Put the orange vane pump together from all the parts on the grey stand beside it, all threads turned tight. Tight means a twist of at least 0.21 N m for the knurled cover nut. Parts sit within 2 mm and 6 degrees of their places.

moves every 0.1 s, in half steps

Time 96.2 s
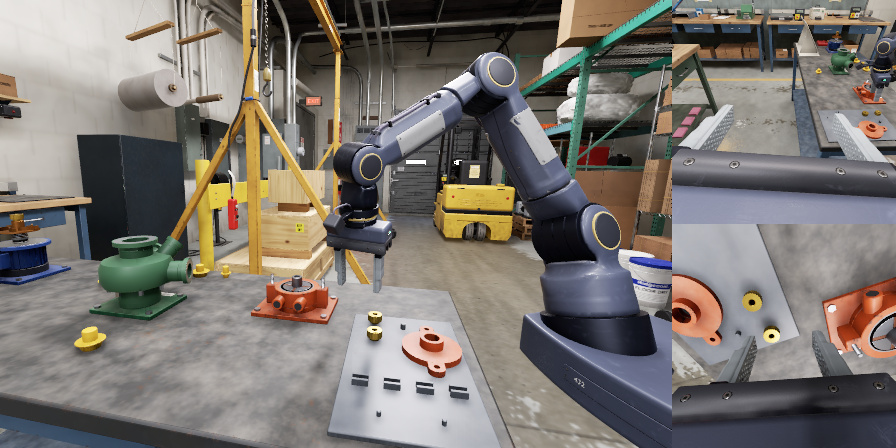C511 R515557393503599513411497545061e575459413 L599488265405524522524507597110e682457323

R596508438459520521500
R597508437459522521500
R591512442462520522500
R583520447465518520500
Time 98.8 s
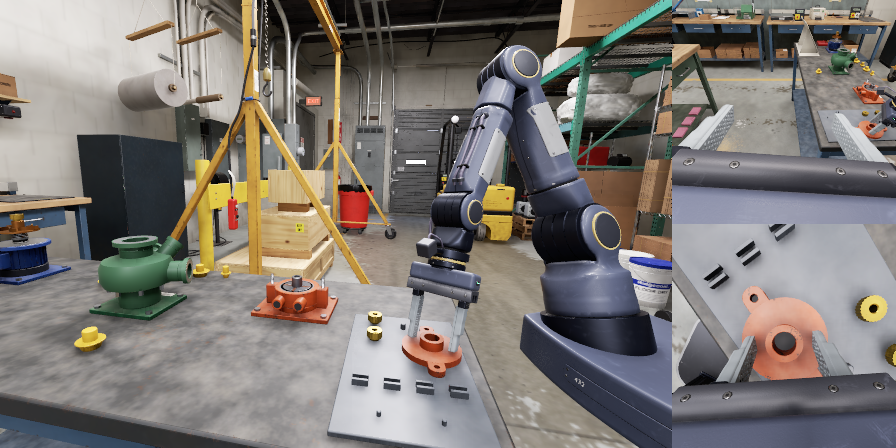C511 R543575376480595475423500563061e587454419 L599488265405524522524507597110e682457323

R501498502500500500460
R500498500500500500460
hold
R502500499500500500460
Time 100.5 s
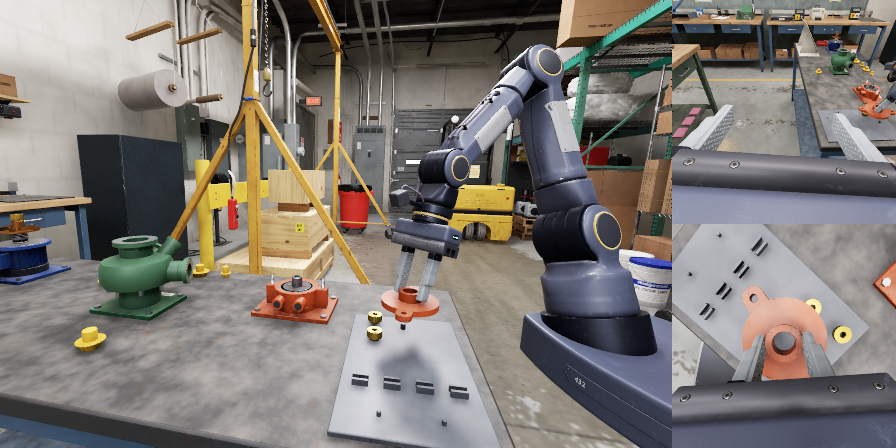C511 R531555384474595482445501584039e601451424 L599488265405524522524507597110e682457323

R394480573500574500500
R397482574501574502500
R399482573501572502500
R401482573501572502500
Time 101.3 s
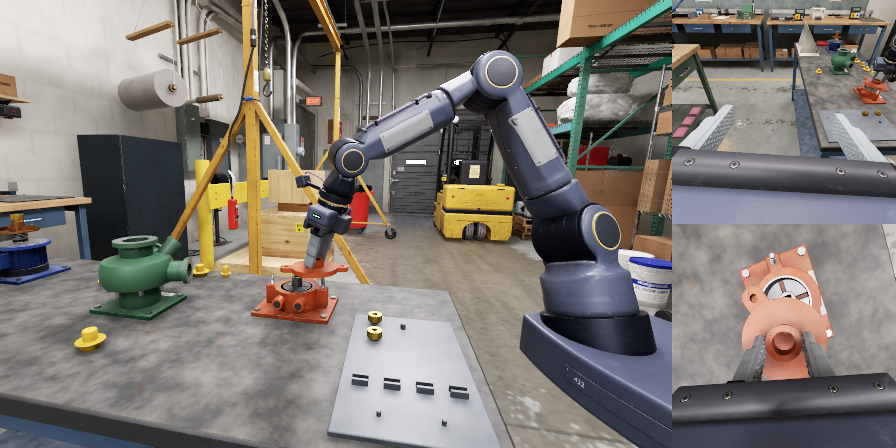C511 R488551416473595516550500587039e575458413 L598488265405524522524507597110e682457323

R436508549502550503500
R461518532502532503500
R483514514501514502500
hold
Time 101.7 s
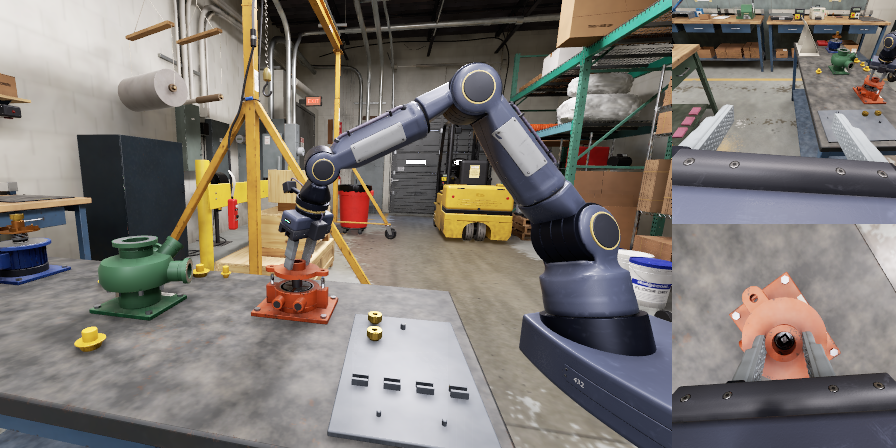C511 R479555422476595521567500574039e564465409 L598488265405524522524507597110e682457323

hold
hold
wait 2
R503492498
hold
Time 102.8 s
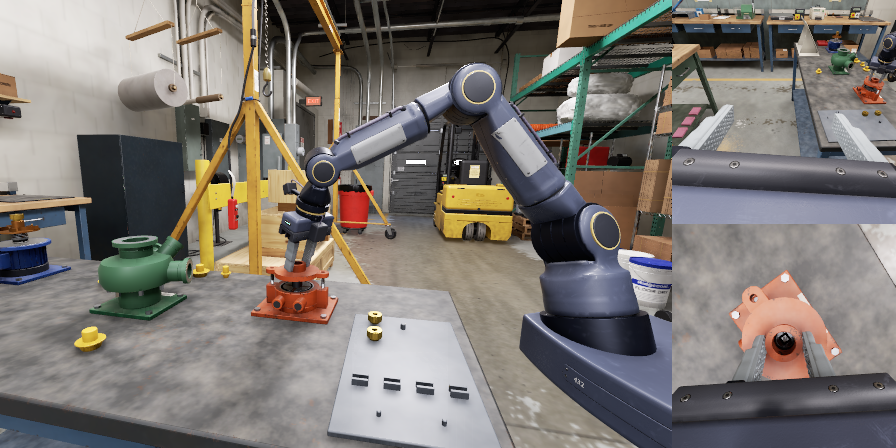C511 R480556422476595521567500574039e564465409 L598488265405524522524507597110e682457323

R503518501
R503520501
R502520499500500500500
R503510501
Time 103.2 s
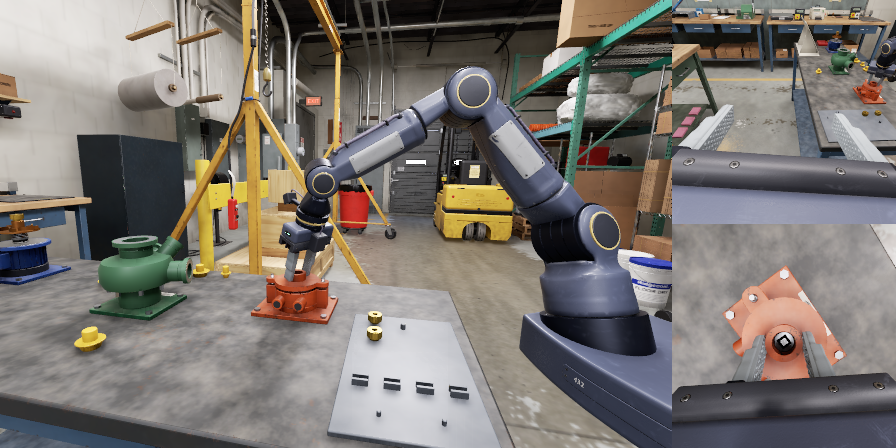C511 R480562422476595521567500574039e562467408 L598488265405524522524507597110e682457323

R502500499
hold
hold
R502498499500500500512
hold
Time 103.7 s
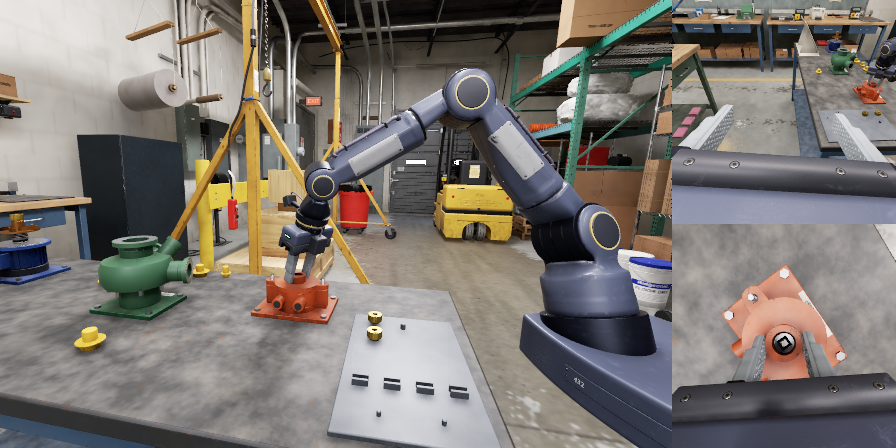C511 R480563422476595521567500574039e561467408 L599488265405524522524507597110e682457323

hold
hold
R504500500
hold
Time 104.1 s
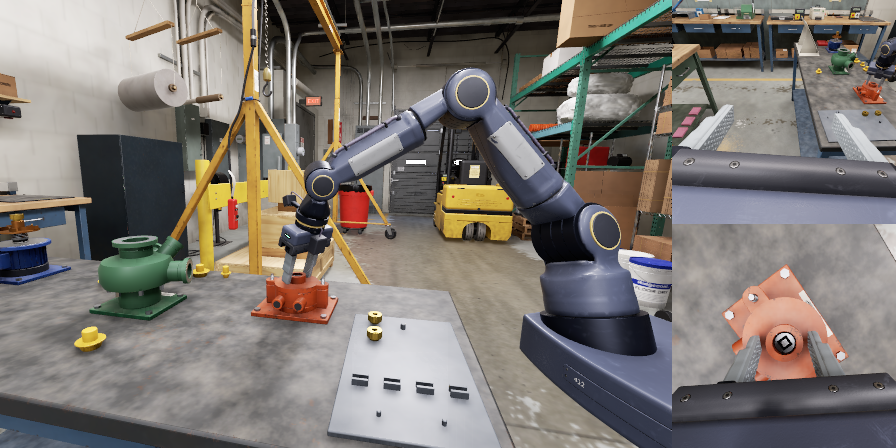C511 R480563422476595521567500574051e561467408 L599488265405524522524507597110e682457323

hold
hold
R506468499500494500500
R513442495499486498490
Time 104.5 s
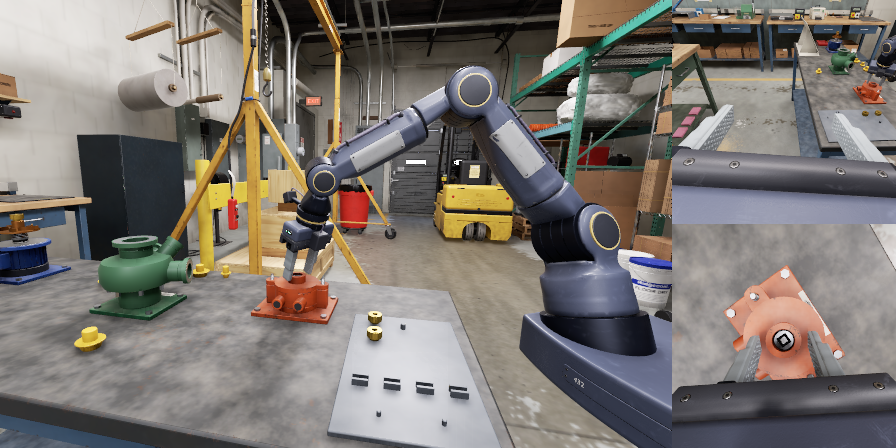C511 R480558421476595521565500576051e563466409 L598488265406524522524507597110e682457323

R532448484499462494500
R551474473497436488500
R561494469498424485500
R564502467498420485500
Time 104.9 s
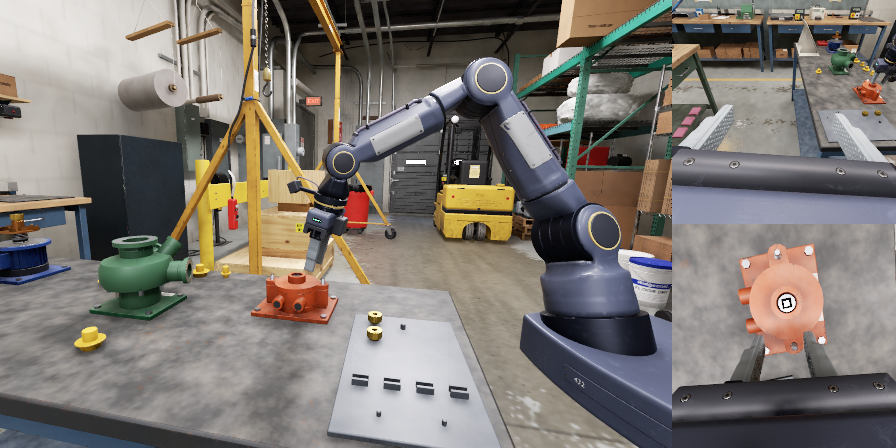C511 R491554416478597508523497597041e572461416 L599488265405524522524507597110e682457323

R566506466498420485500
R567506468498420485500
R567510468498420485500
R566512471501420486500
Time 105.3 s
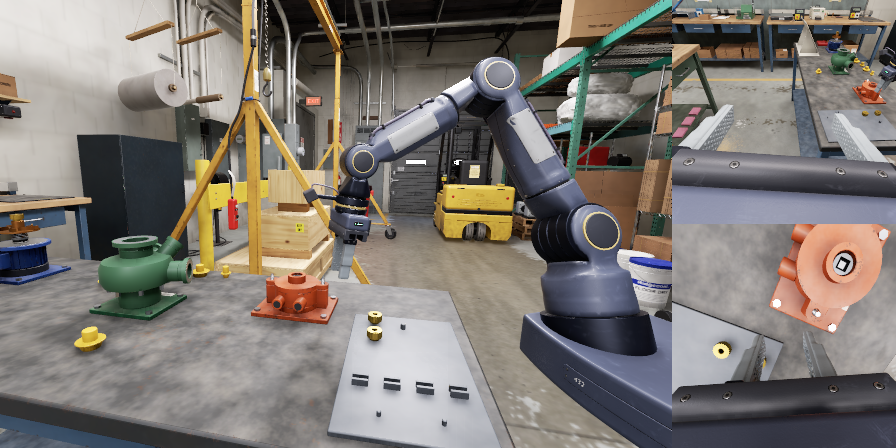C511 R505556409487599497464498593041e579458422 L599488265405524522524507597110e682457323

R566516471504418486500
R565520472507418489500
R559528475508424491500
R553536481508432491500
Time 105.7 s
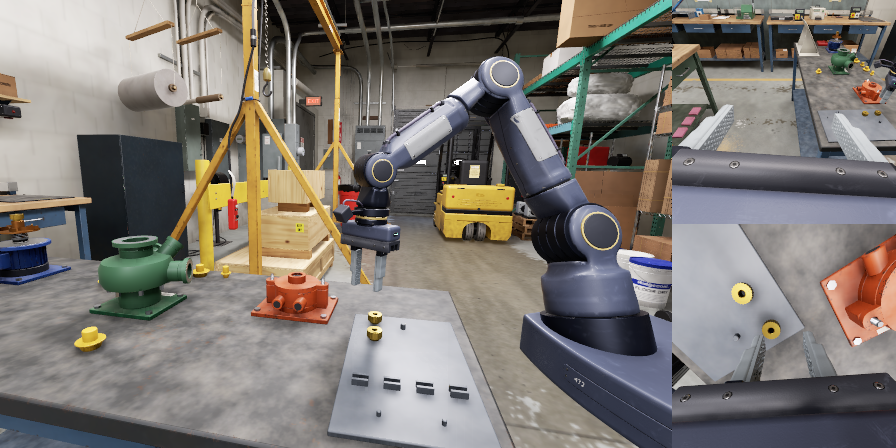C511 R518561403497600498418499557041e581458424 L599488265405524522524507597110e682457323

R537546488506452494500
R521552492502472496500
R510534497501488497500
hold
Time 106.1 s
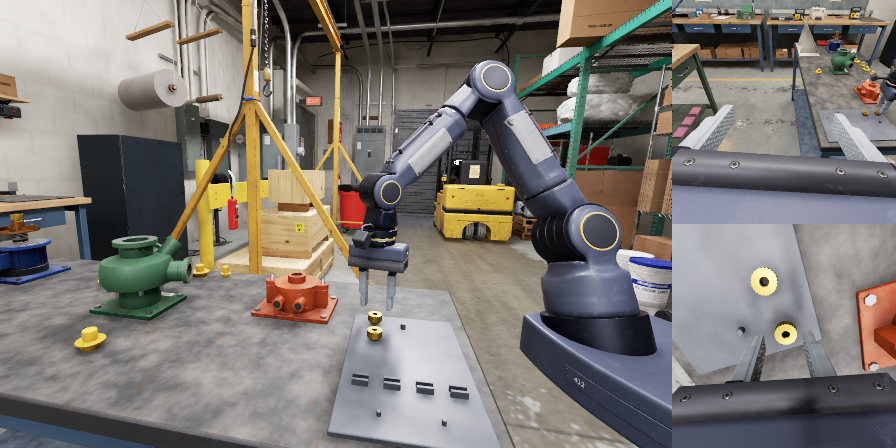C511 R523570402500600499408501540041e577460423 L599488265405524522524507597110e682457323

hold
hold
R498512501
R498526501
R499532503
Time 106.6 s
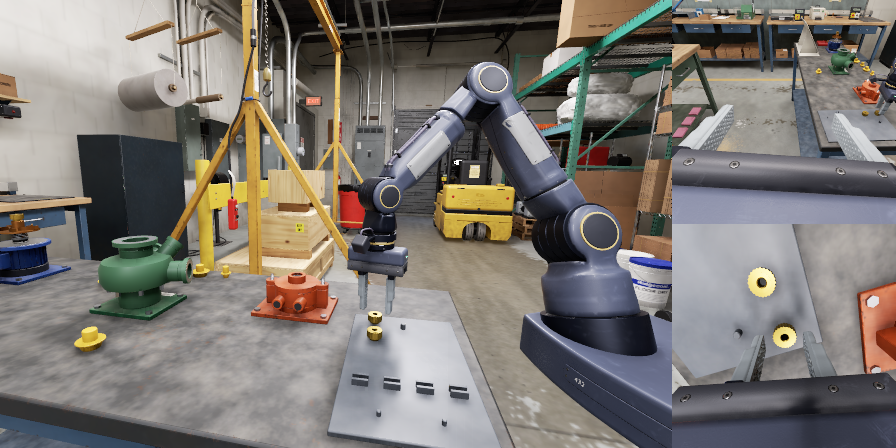C511 R522573402500600499409501540041e575461423 L599488265405524522524507597110e682457323

R501528502
R502516499
R502504499501500502500
hold
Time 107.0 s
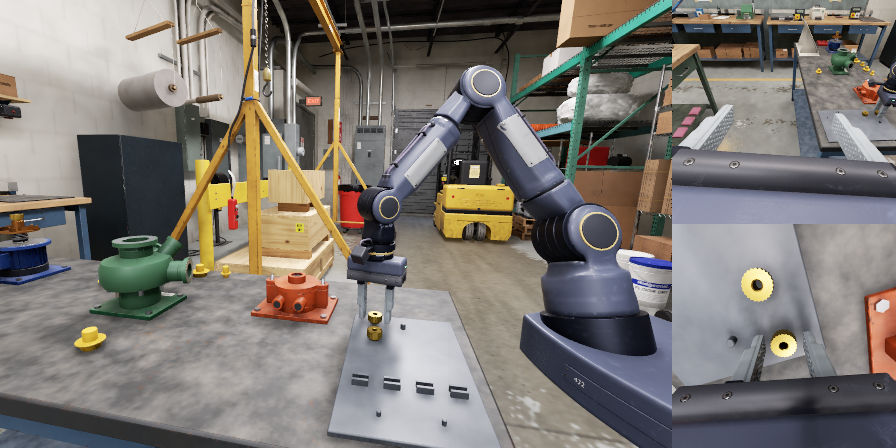C511 R522577402500600500409500541041e573462423 L599488265405524522524507597110e682457323

R503498501500500500460
R500498500500500500460
R500498500500500500460
R502500499500500500463
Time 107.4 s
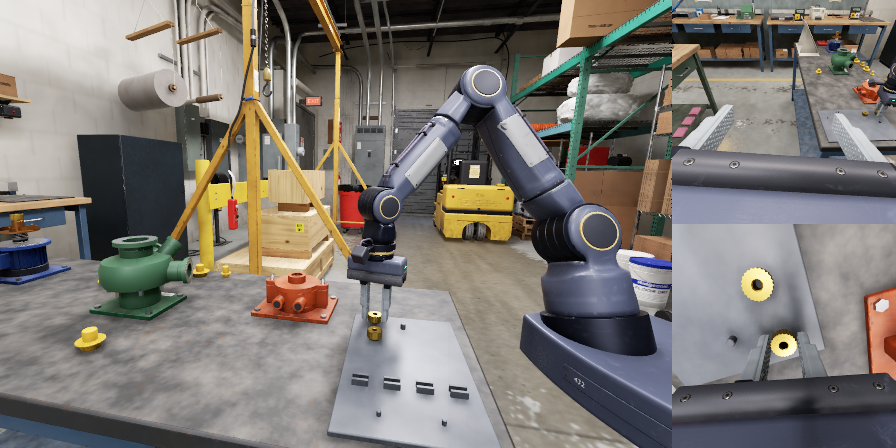C511 R522577402500600500409500540027e573462423 L599488265405524522524507597110e682457323

hold
hold
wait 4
R503470501
R499440503500494500500
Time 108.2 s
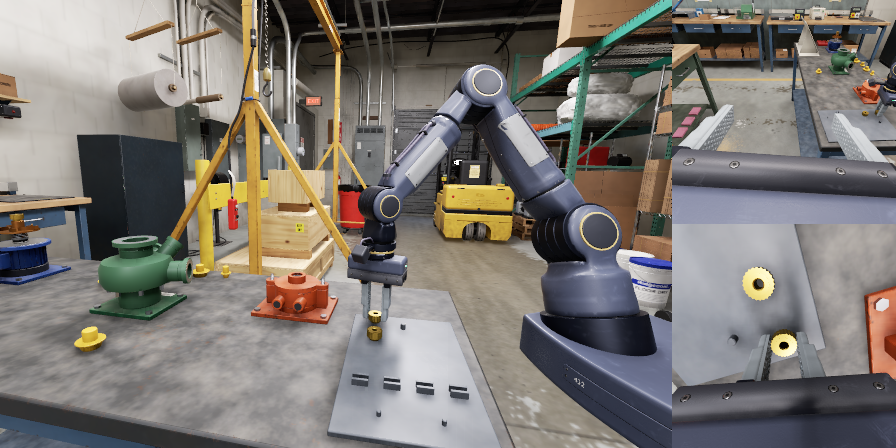C511 R522575402500600500409500541027e575461423 L598488265405524522524507597110e682457323

R484422509500470500500
R471422517500444500500
R458440524500426500500
R453458527500416500500
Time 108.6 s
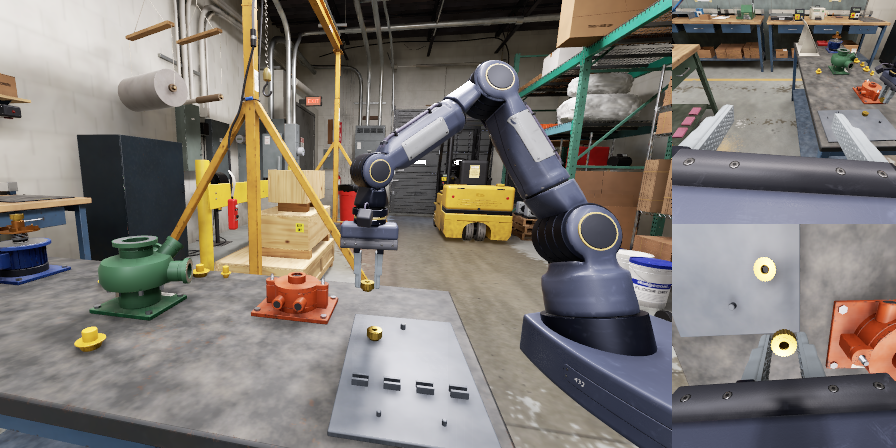C511 R517559405500600500400500505027e580459425 L599488265405524522524507597110e682457323

R453472530500412500500
R451478531500410500500
R451484531500412500500
R450488529499412503500
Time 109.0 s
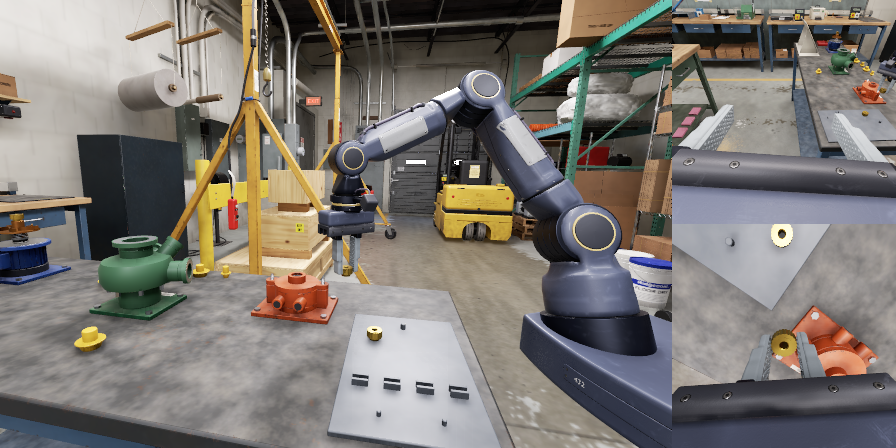C511 R506554412501600500418501443027e574463429 L599488265405524522524507597110e682457323

R453490527499418503500
R458496527500426500500
R468510521500444500500
R481524511500464500500
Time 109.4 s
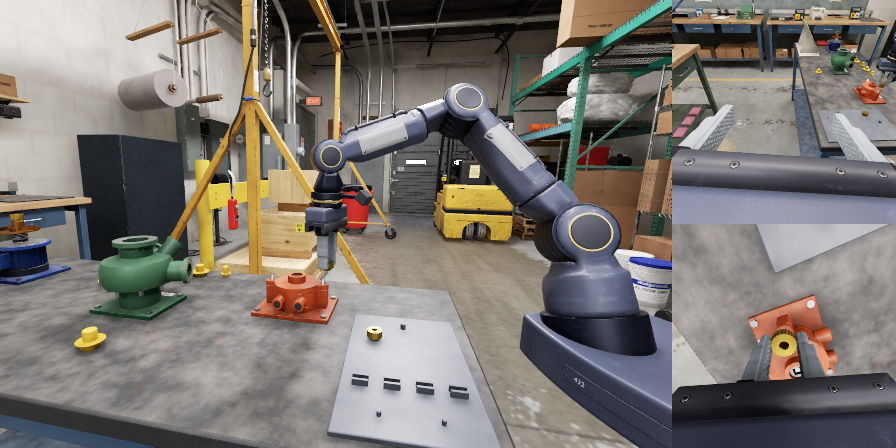C511 R496555418501600500459500409027e568469432 L599488265405524522524507597110e682457323

R493518504501482502500
hold
hold
R502496499
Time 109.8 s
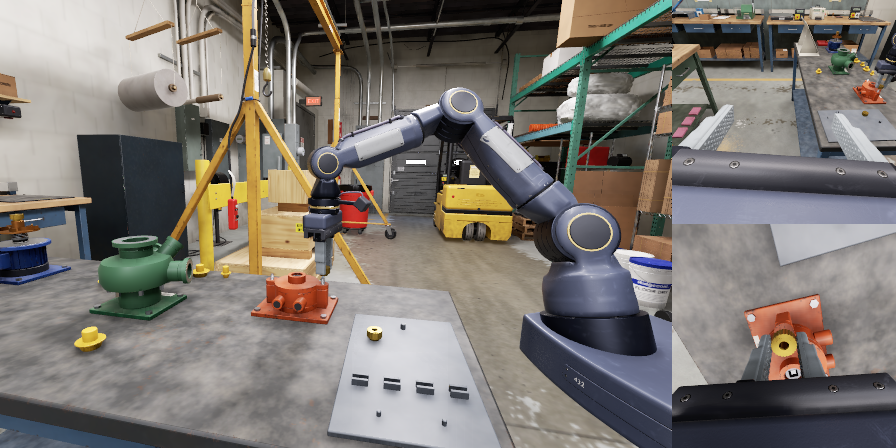C511 R495557418500600500466500406027e567471432 L599488265405524522524507597110e682457323

R502498499500498500500
R502500499500488500500
R502502499500474500500
R501504502498468501500
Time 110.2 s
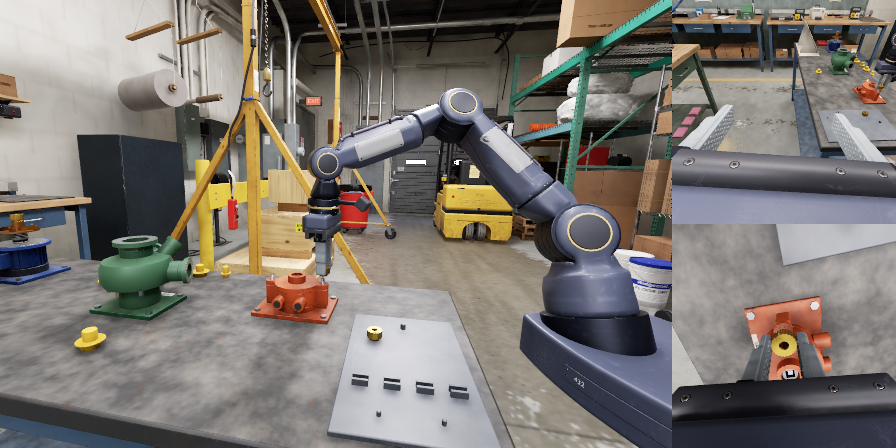C511 R495557418500600500475500403027e567471432 L599488265405524522524507597110e682457323

R501504502498470501500
R502508499500480500500
R502512499
R502514499
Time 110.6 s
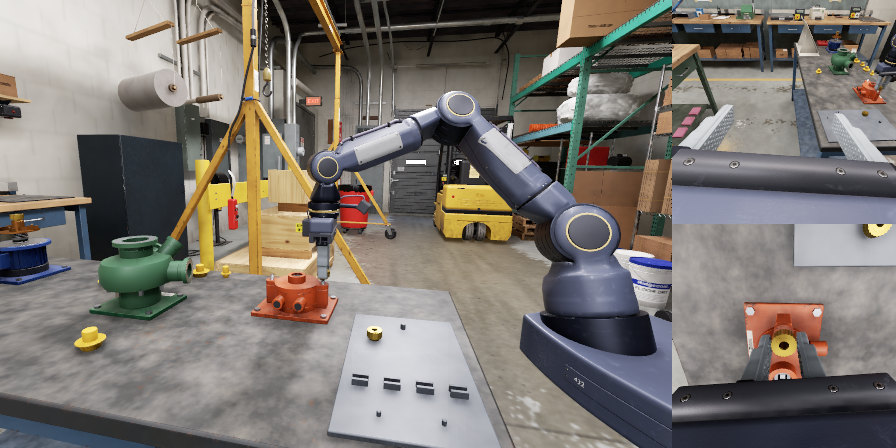C511 R495559418500600500491500400027e566472433 L599488265405524522524507597110e682457323

R502514499
hold
R503502498
hold
hold
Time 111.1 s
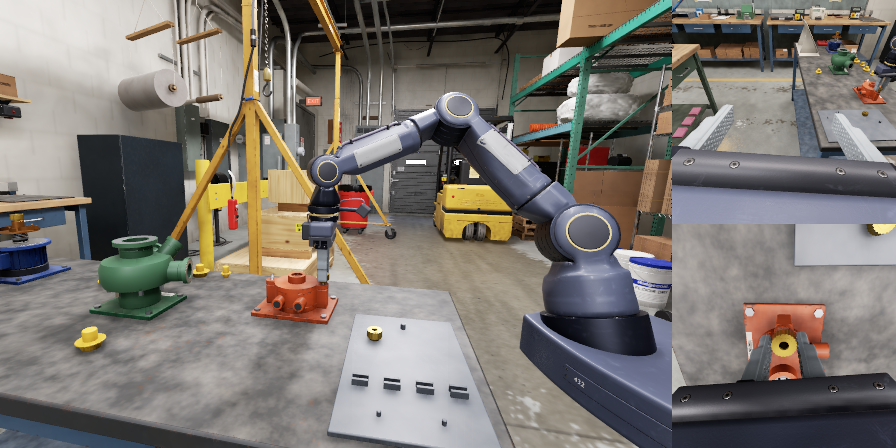C511 R495561419500600500490500400027e566473434 L599488265405524522524507597110e682457323

R503502498500548500500
R503502498500598500500
R503502498500618500500
R502502496500618500500
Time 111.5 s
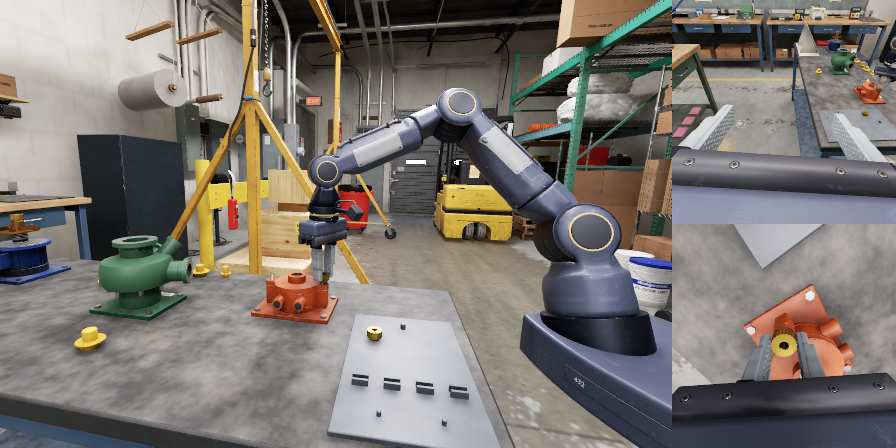C511 R495561418500600500430500428027e566471431 L599488265405524522524507597110e682457323

R502502496500622500500
R501502497500622500500
R501502497500620500500
R501502497500620500500
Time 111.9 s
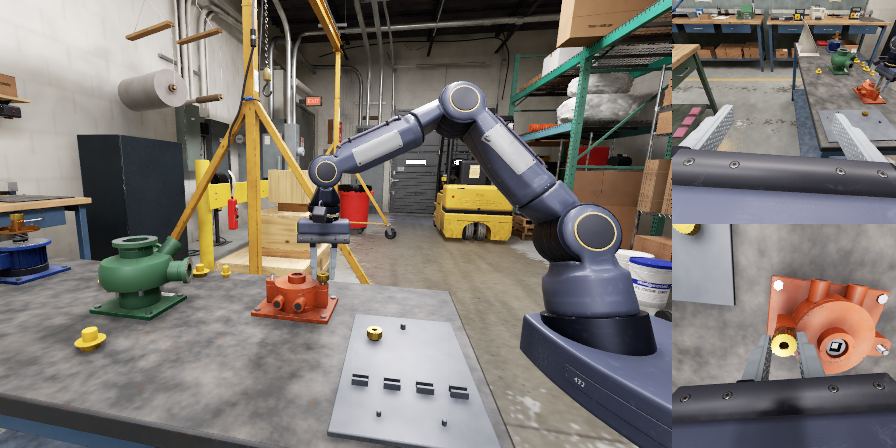C511 R495561418500600500400500509027e565469426 L599488265405524522524507597110e682457323

R501502497500618500500
R501502497500622500500
R501502497500622500500
R502502499500620500500
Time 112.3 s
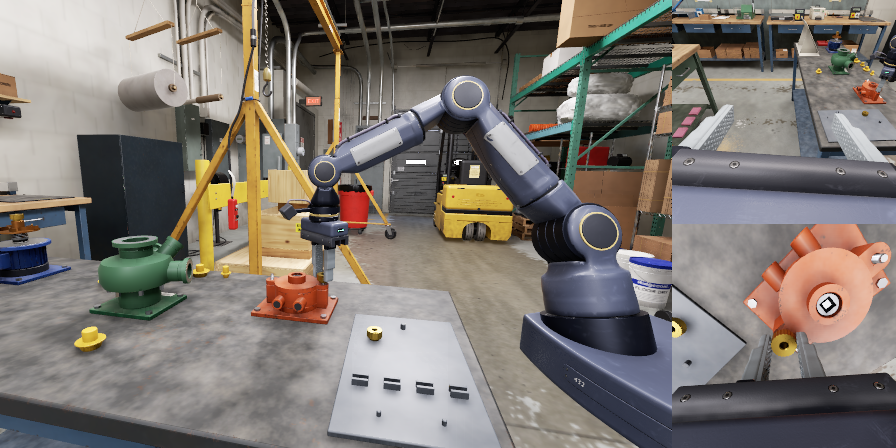C511 R495561418500600500444500583027e565468421 L599488265405524522524507597110e682457323

R500502500500620500500
R500502500500622500500
R500502500500622500500
R500500500500620500500
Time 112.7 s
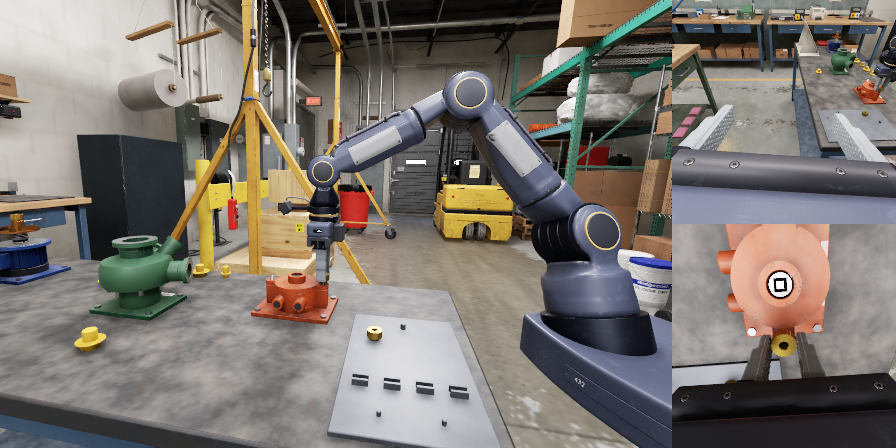C511 R495561419500600500529500596027e564467416 L599488265405524522524507597110e682457323

R502500499500622500500
R502500499500620500500
R502500499500622500500
R502500499500620500500
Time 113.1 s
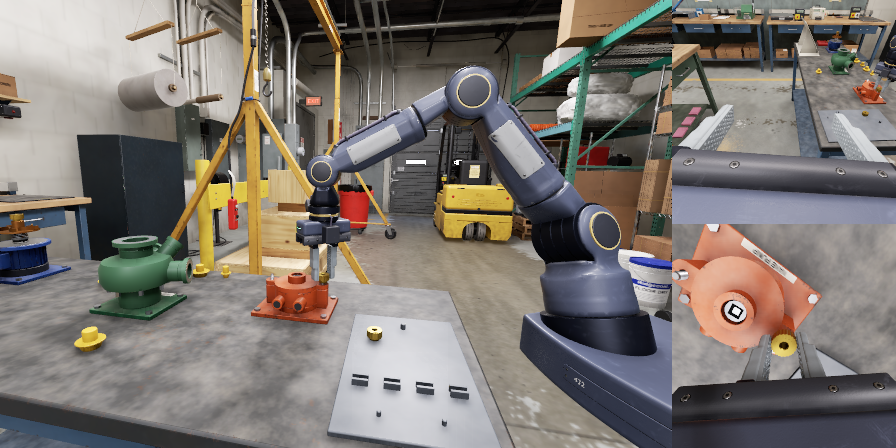C511 R495561419500600500593500537027e563466410 L599488265405524522524507597110e682457323

R503500501500618500500
R503500501500620500500
R503500501502618499500
R502500499502618499500
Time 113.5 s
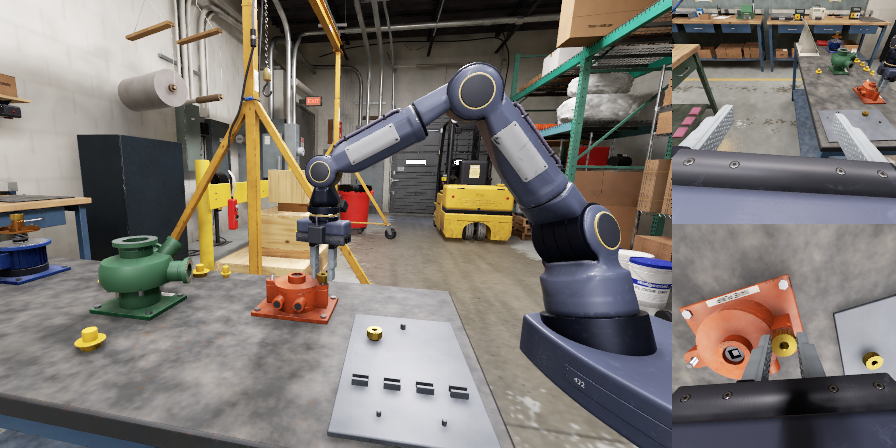C511 R495561419500600500587500451027e562466403 L599488265405524522524507597110e682457323

R502500499500618500500
R503500498500610500510
R502500499500568500507
R502500499500524500500
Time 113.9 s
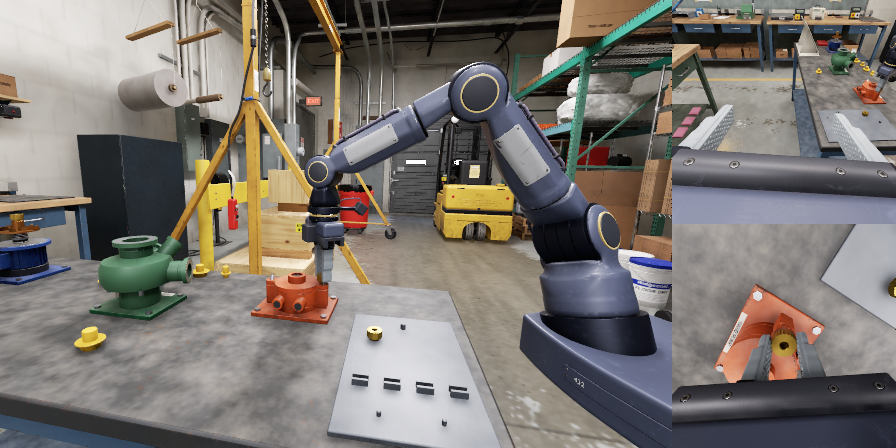C511 R495561419500600500541500409028e561467397 L599488265405524522524507597110e682457323

hold
hold
R503498501
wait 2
R503498501500454500500
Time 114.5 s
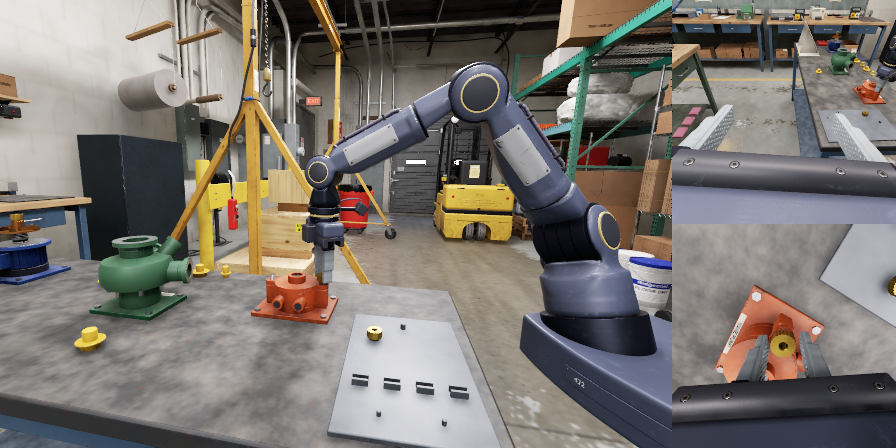C511 R495562418500600500541500409034e561467396 L599488265405524522524507597110e682457323

R501498502500408500500
R501498502500390500500
R500498500500390500500
R502498499500390500500
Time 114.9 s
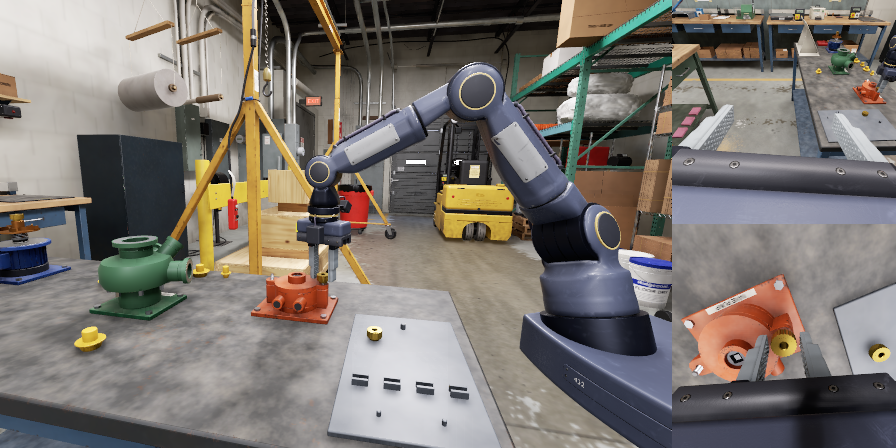C511 R495562418500600500592500461034e562466403 L599488265405524522524507597110e682457323

R502498499500390500500
R503500501500390500500
R501500502498388501500
R500498500498388501500
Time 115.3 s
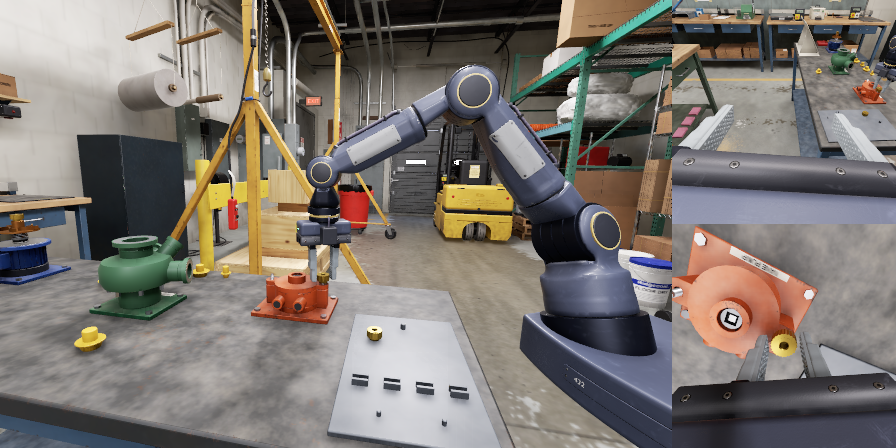C511 R495562419500600500591500542034e563466410 L599488265405524522524507597110e682457323

R502498499500390500500
R502498499500388500500
R502498499500390500500
R502498499500390500500
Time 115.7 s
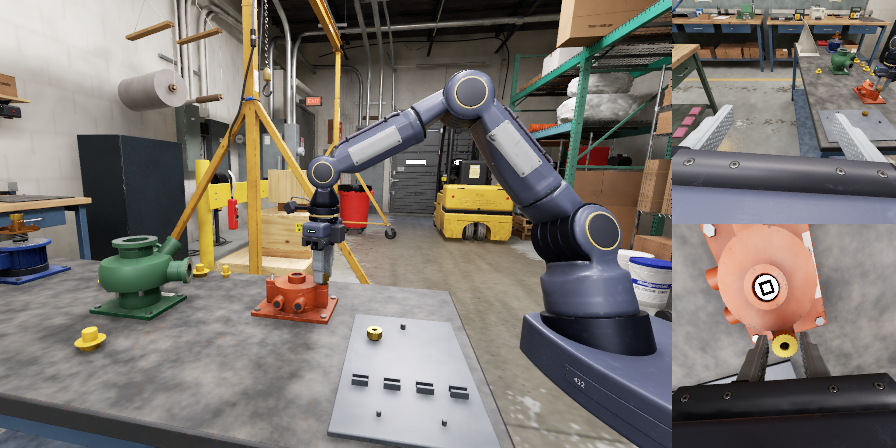C511 R495562418500600500530500595034e564466415 L599488265405524522524507597110e682457323

R502498499500390500500
R503498501500392500500
R503498501500390500500
R503500501500388500500
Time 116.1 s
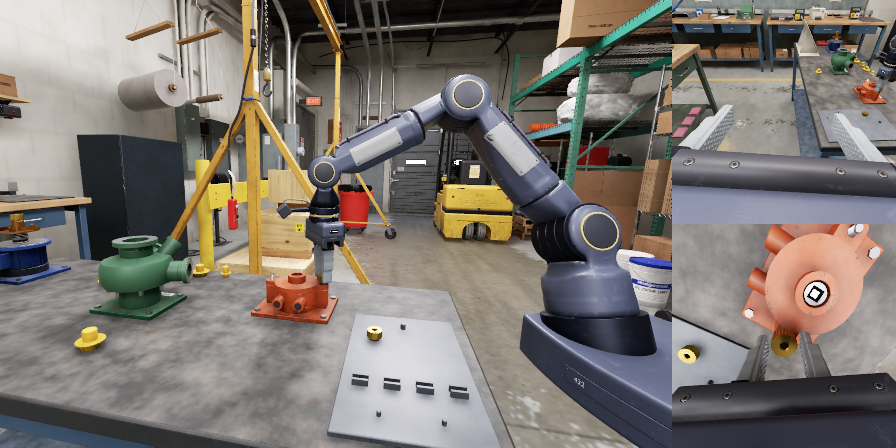C511 R495561418500600500451500587034e565467420 L599488265405524522524507597110e682457323

R502500499500386500500
R502498499500388500500
R502498499500388500500
R503498501500390500500
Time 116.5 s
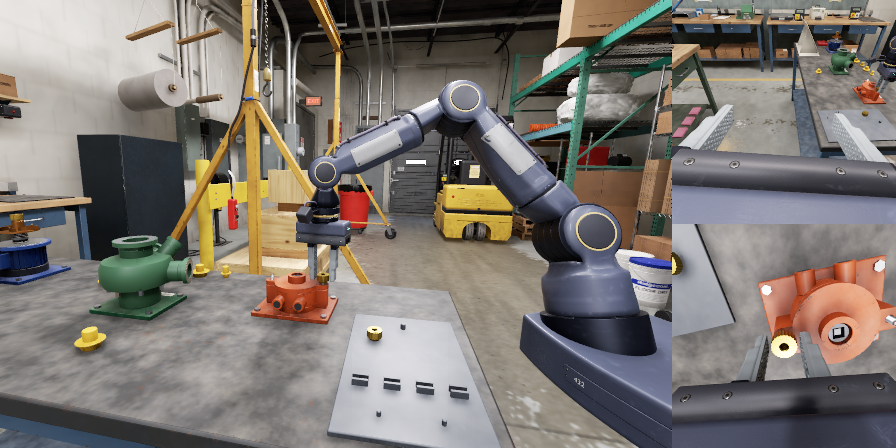C511 R495562418500600500402500521034e565469425 L599488265405524522524507597110e682457323

R502498499500390500500
R502498499498388501500
R502498499498386501500
R503500501500388500500
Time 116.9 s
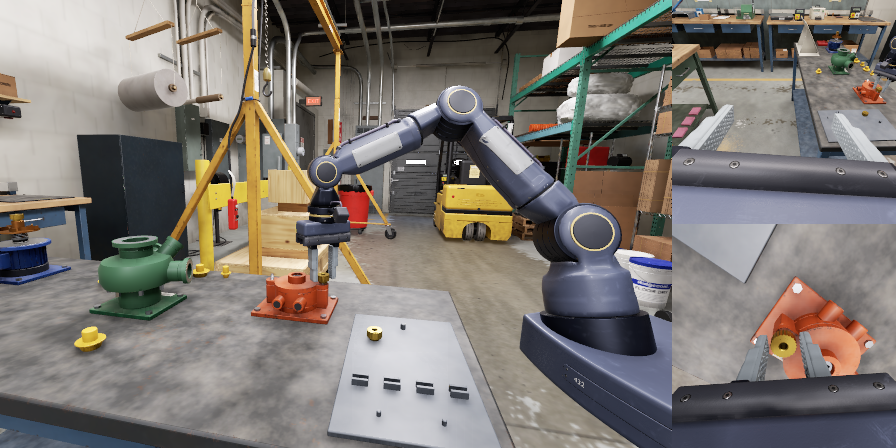C511 R495561418500600500419500442034e565471430 L599488265405524522524507597110e682457323

R503500501500398500484
R502498499500434500500
R502498499500476500500
hold
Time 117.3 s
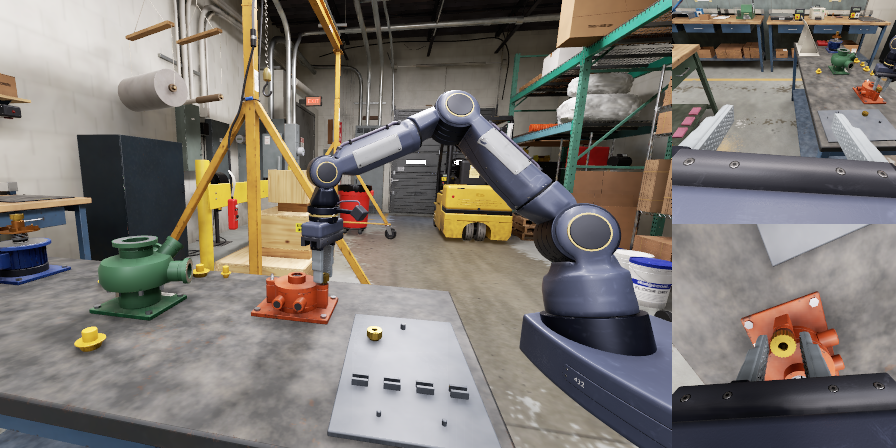C511 R495562418500600500456500410032e565472432 L599488265405524522524507597110e682457323

hold
hold
R502498499500508500500
R502498499500546500500
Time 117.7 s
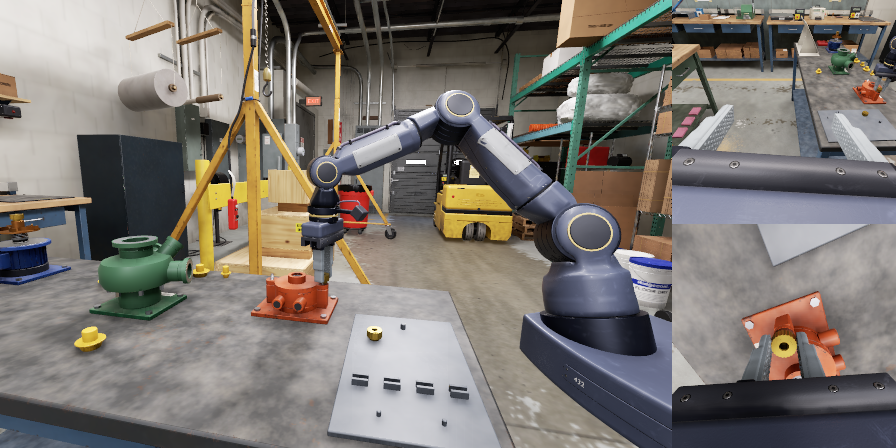C511 R495562418501600500454500411026e565472432 L599488265405524522524507597110e682457323

R502498499500588500500
R502498499501608502500
R502498499501612502500
R502498499500610500500
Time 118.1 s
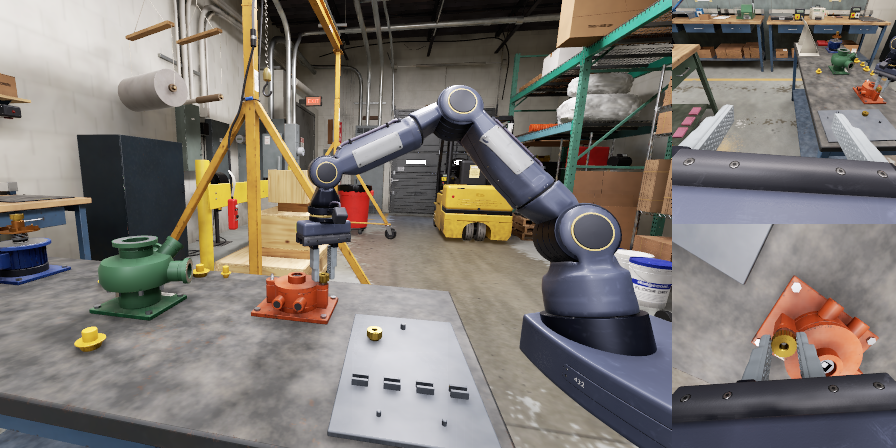C511 R495562418500600500407500464026e565470428 L599488265405524522524507597110e682457323

R502498499500612500500
R502498499500610500500
R502498499500612500500
R502498499500610500500
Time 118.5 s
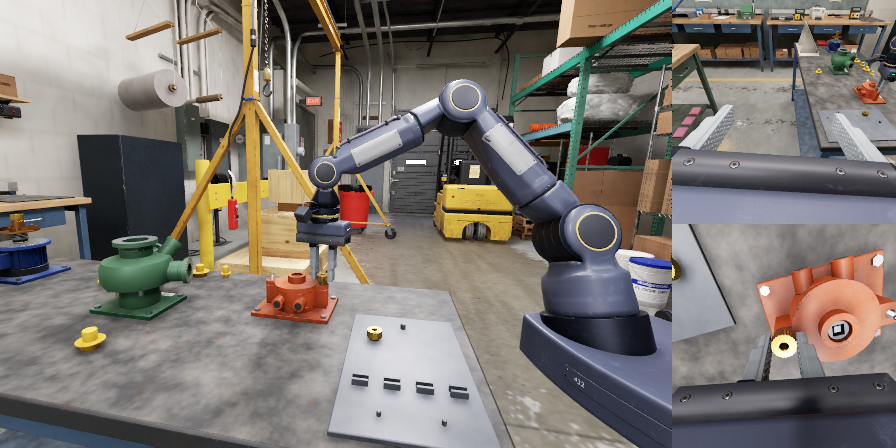C511 R495562418500600500411500545026e565468424 L599488265405524522524507597110e682457323

R502498499500610500500
R502498499500610500500
R502498499500612500500
R502498499500610500500
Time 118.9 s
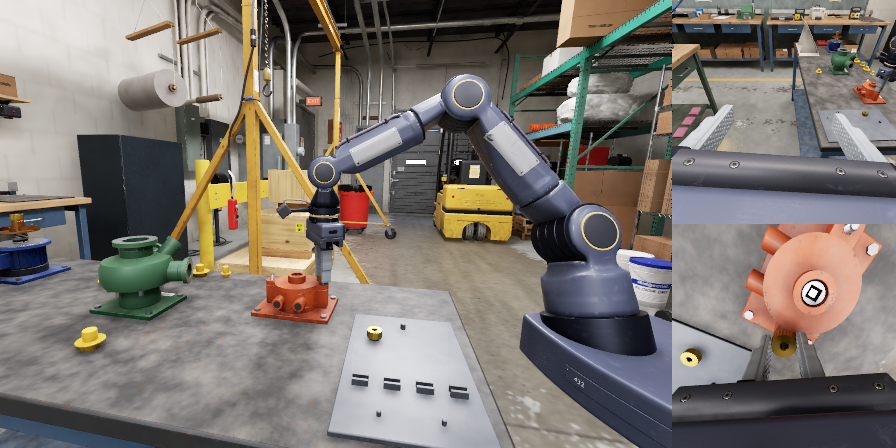C511 R495562418500600500474500596026e564467419 L599488265405524522524507597110e682457323

R502498499500610500500
R503498498500612500500
R503498498500612500500
R503498498500610500500
